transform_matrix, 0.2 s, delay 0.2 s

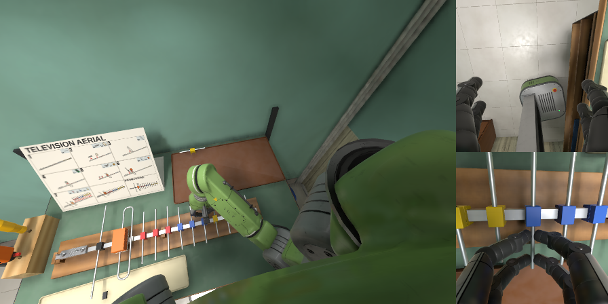R 335 -30 62, 2 13 -99, 18 98 13, 1, tips 19 -7 147, 18 10 146, -18 9 146, -18 -8 146. L 19 541 134, 0 0 -100, 96 -28 0, 126, tips 18 74 147, 18 -74 147, -18 -74 147, -18 74 147. Base. Head -25 55. Camera 96 -29 767, 52 -24 -82, -42 -91 0
right matrix: -0.984 0.180 0.015 0.335 0.180 0.975 0.127 -0.030 0.008 0.127 -0.992 0.062; gripper: 0.001; thumb: 0.019 -0.007 0.147; index: 0.018 0.010 0.146; middle: -0.018 0.009 0.146; ring: -0.018 -0.008 0.146
left matrix: 0.281 0.960 -0.001 0.019 0.960 -0.281 0.003 0.541 0.003 -0.001 -1.000 0.134; gripper: 0.126; thumb: 0.018 0.074 0.147; index: 0.018 -0.074 0.147; middle: -0.018 -0.074 0.147; ring: -0.018 0.074 0.147
base: 0.000 0.000 0.000
head: -0.436 0.961

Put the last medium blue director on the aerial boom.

right matrix: -0.984 0.180 0.016 0.334 0.180 0.975 0.127 -0.030 0.007 0.128 -0.992 0.060; gripper: 0.000; thumb: 0.019 0.001 0.143; index: 0.018 -0.003 0.141; middle: -0.018 -0.004 0.141; ring: -0.018 0.003 0.141
left matrix: 0.281 0.960 0.000 0.019 0.960 -0.281 0.003 0.541 0.003 -0.001 -1.000 0.134
